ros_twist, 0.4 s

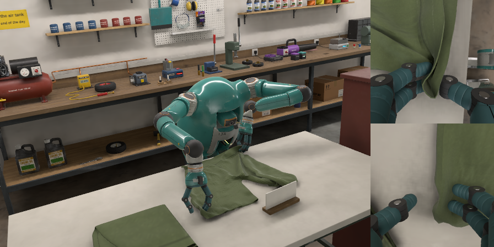R 646 -541 25, 23 -16 -96, 11 98 -13, 41, tips 0 -28 145, 12 33 146, -12 28 146. L 319 -51 20, 12 -41 -91, -99 5 -15, 0, tips 0 4 141, 12 -8 144, -12 -7 144. Base. Camera 1638 -1121 781, -82 46 -33, 51 85 -8

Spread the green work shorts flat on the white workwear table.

right_twist: {linear: {x: -0.026, y: 0.023, z: 0.117}, angular: {x: 0.14, y: -0.01, z: 0.02}}
right_gripper: {position: 0.053}
right_thumb: {thumb_x: 0.000, thumb_y: -0.014, thumb_z: 0.000}
right_index: {index_x: 0.000, index_y: -0.007, index_z: 0.000}
right_middle: {middle_x: 0.000, middle_y: 0.015, middle_z: 0.001}
left_twist: {linear: {x: 0.000, y: 0.000, z: 0.000}, angular: {x: 0.00, y: 0.00, z: 0.00}}
left_gripper: {position: 0.000}
left_thumb: {thumb_x: 0.000, thumb_y: 0.000, thumb_z: 0.000}
left_index: {index_x: 0.000, index_y: 0.000, index_z: 0.000}
left_middle: {middle_x: 0.000, middle_y: 0.000, middle_z: 0.000}
cmd_vel: {linear: {x: 0.000, y: 0.000}, angular: {z: 0.000}}
